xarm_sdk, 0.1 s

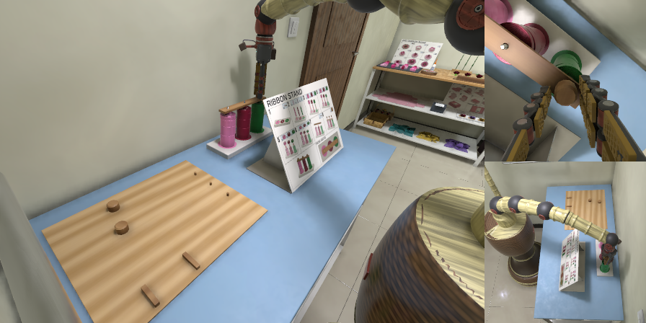R 752 -421 977, -1 0 -100, 55 -83 -1, 38. Base. Camera 288 416 1262, 44 -70 -55, -83 -56 5
arm.set_servo_cartesian([752.2, -421.3, 977.5, -179.7, 0.2, 33.6])
arm.set_gripper_position(242)
base.move(0.0, 0.0, 0.0)

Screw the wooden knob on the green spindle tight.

arm.set_servo_cartesian([752.8, -421.5, 977.7, -179.6, 0.1, 65.0])
base.move(-0.1, -0.1, 0.0)
